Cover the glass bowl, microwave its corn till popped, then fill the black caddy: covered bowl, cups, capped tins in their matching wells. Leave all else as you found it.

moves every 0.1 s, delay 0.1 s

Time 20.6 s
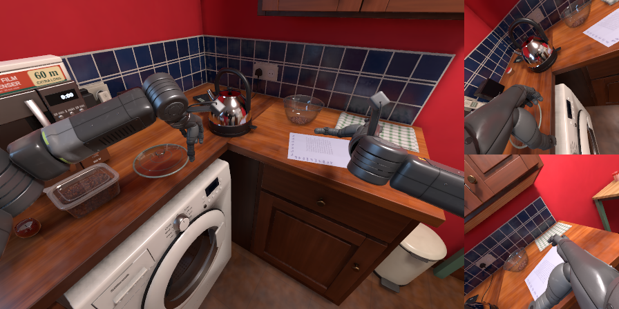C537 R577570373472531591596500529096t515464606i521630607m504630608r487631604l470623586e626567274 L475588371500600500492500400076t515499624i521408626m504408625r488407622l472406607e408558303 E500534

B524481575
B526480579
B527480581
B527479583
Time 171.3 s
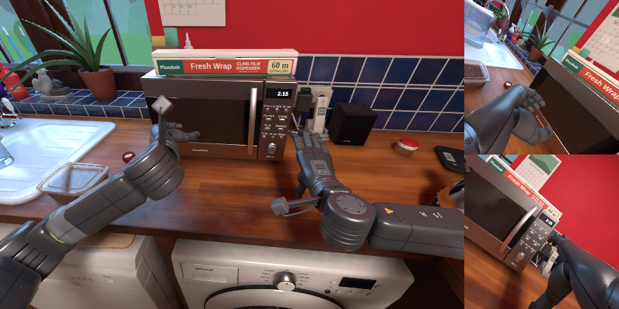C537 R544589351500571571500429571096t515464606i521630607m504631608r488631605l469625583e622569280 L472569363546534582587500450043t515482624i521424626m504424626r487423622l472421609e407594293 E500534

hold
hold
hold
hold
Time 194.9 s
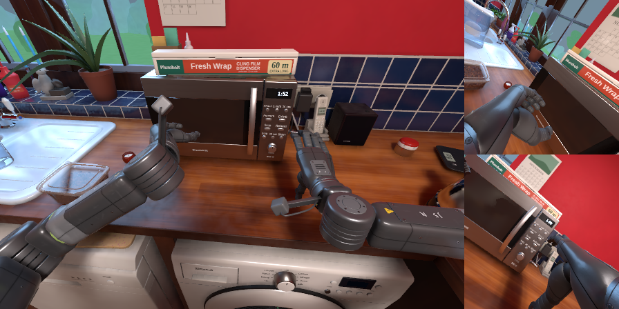C537 R544589351500571571500429571096t515464606i521630607m504631608r488631605l469625583e622569280 L472569363546534582587500450043t515482624i521424626m504424626r487423622l472421609e407594293 E500534

hold
hold
hold
hold
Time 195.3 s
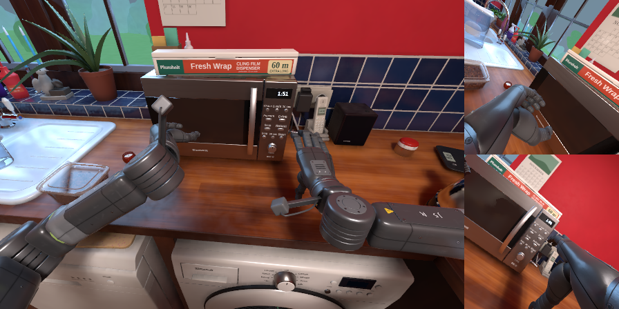C537 R544589351500571571500429571096t515464606i521630607m504631608r488631605l469625583e622569280 L472569363546534582587500450043t515482624i521424626m504424626r487423622l472421609e407594293 E500534

hold
hold
hold
hold
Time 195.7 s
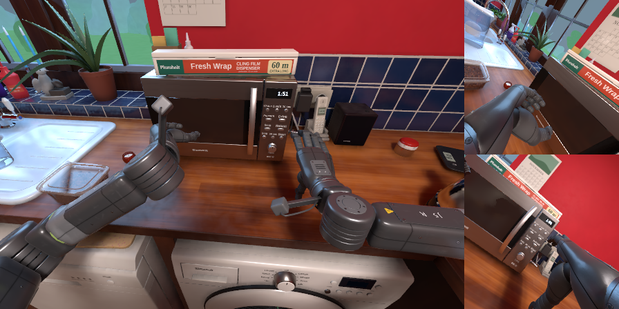C537 R544589351500571571500429571096t515464606i521630607m504631608r488631605l469625583e622569280 L472569363546534582587500450043t515482624i521424626m504424626r487423622l472421609e407594293 E500534

hold
hold
hold
hold
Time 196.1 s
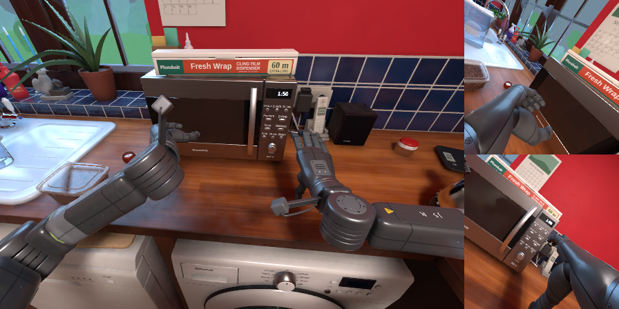C537 R544589351500571571500429571096t515464606i521630607m504631608r488631605l469625583e622569280 L472569363546534582587500450043t515482624i521424626m504424626r487423622l472421609e407594293 E500534

hold
hold
hold
hold
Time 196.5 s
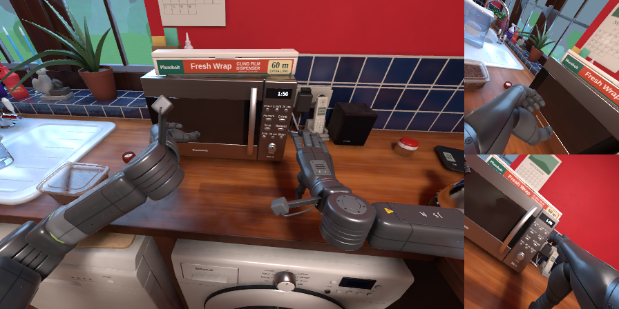C537 R544589351500571571500429571096t515464606i521630607m504631608r488631605l469625583e622569280 L472569363546534582587500450043t515482624i521424626m504424626r487423622l472421609e407594293 E500534

hold
hold
hold
hold
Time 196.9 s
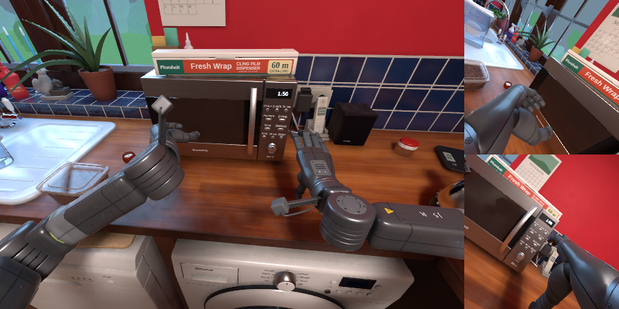C537 R544589351500571571500429571096t515464606i521630607m504631608r488631605l469625583e622569280 L472569363546534582587500450043t515482624i521424626m504424626r487423622l472421609e407594293 E500534

hold
hold
hold
hold
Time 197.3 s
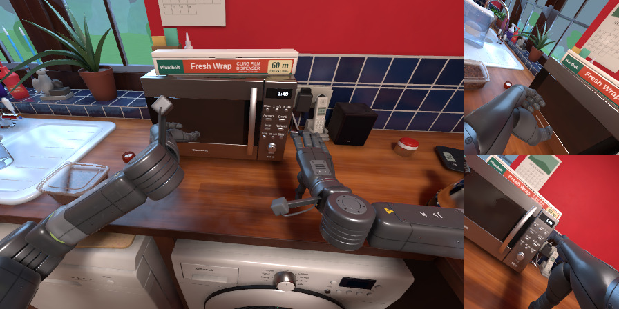C537 R544589351500571571500429571096t515464606i521630607m504631608r488631605l469625583e622569280 L472569363546534582587500450043t515482624i521424626m504424626r487423622l472421609e407594293 E500534

hold
hold
hold
hold
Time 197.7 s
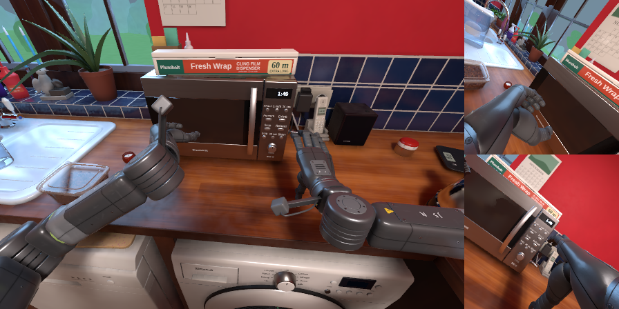C537 R544589351500571571500429571096t515464606i521630607m504631608r488631605l469625583e622569280 L472569363546534582587500450043t515482624i521424626m504424626r487423622l472421609e407594293 E500534

hold
hold
hold
hold
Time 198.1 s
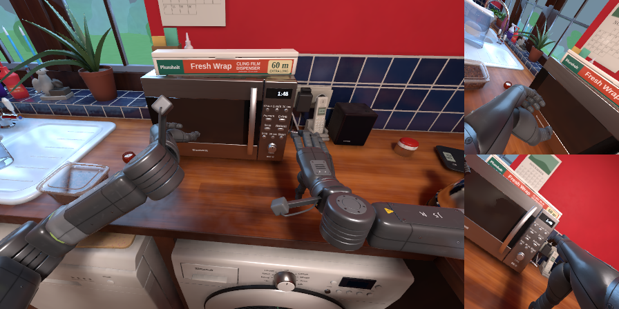C537 R544589351500571571500429571096t515464606i521630607m504631608r488631605l469625583e622569280 L472569363546534582587500450043t515482624i521424626m504424626r487423622l472421609e407594293 E500534

hold
hold
hold
hold
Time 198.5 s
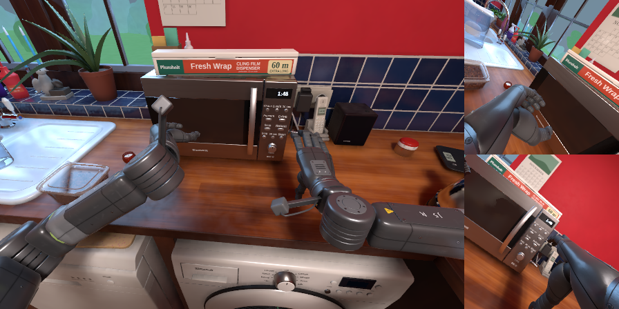C537 R544589351500571571500429571096t515464606i521630607m504631608r488631605l469625583e622569280 L472569363546534582587500450043t515482624i521424626m504424626r487423622l472421609e407594293 E500534

hold
hold
hold
hold
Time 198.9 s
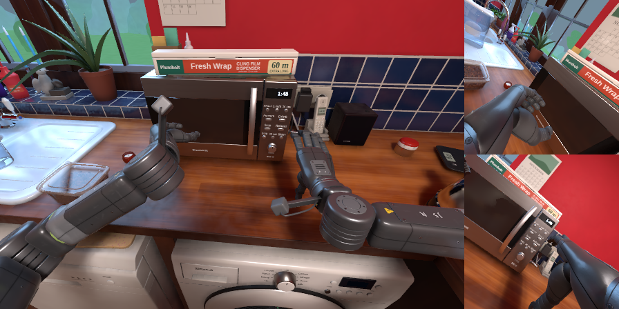C537 R544589351500571571500429571096t515464606i521630607m504631608r488631605l469625583e622569280 L472569363546534582587500450043t515482624i521424626m504424626r487423622l472421609e407594293 E500534

hold
hold
hold
hold
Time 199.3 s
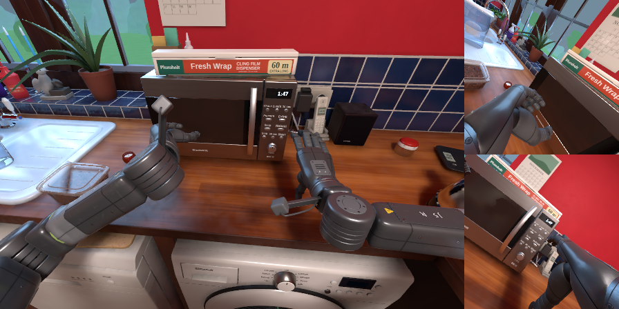C537 R544589351500571571500429571096t515464606i521630607m504631608r488631605l469625583e622569280 L472569363546534582587500450043t515482624i521424626m504424626r487423622l472421609e407594293 E500534

hold
hold
hold
hold
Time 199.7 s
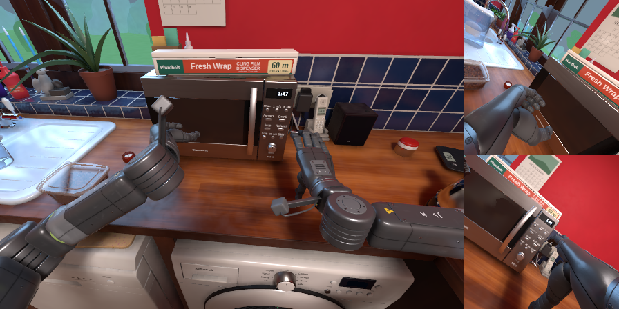C537 R544589351500571571500429571096t515464606i521630607m504631608r488631605l469625583e622569280 L472569363546534582587500450043t515482624i521424626m504424626r487423622l472421609e407594293 E500534

hold
hold
hold
hold
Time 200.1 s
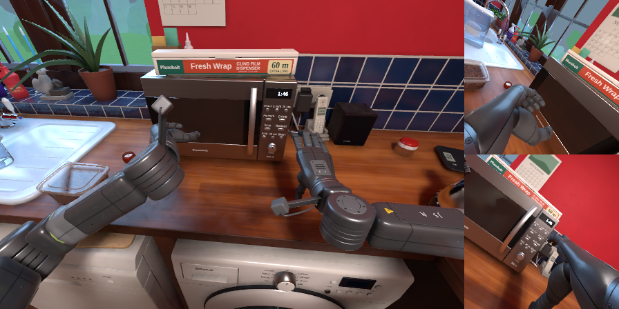C537 R544589351500571571500429571096t515464606i521630607m504631608r488631605l469625583e622569280 L472569363546534582587500450043t515482624i521424626m504424626r487423622l472421609e407594293 E500534

hold
hold
hold
hold
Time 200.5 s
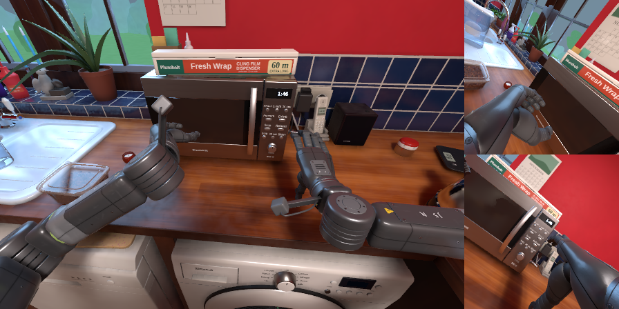C537 R544589351500571571500429571096t515464606i521630607m504631608r488631605l469625583e622569280 L472569363546534582587500450043t515482624i521424626m504424626r487423622l472421609e407594293 E500534

hold
hold
hold
hold
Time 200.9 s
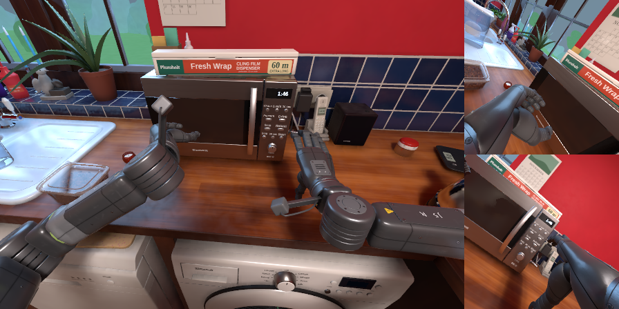C537 R544589351500571571500429571096t515464606i521630607m504631608r488631605l469625583e622569280 L472569363546534582587500450043t515482624i521424626m504424626r487423622l472421609e407594293 E500534

hold
hold
hold
hold
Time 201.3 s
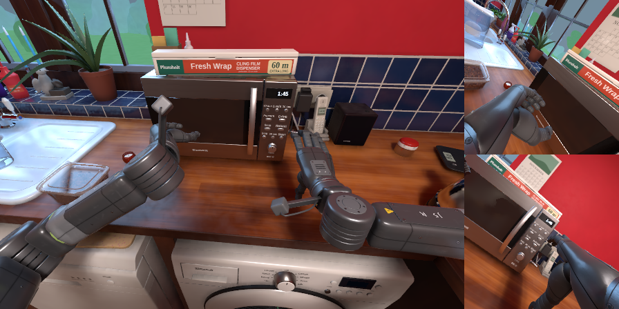C537 R544589351500571571500429571096t515464606i521630607m504631608r488631605l469625583e622569280 L472569363546534582587500450043t515482624i521424626m504424626r487423622l472421609e407594293 E500534

hold
hold
hold
hold
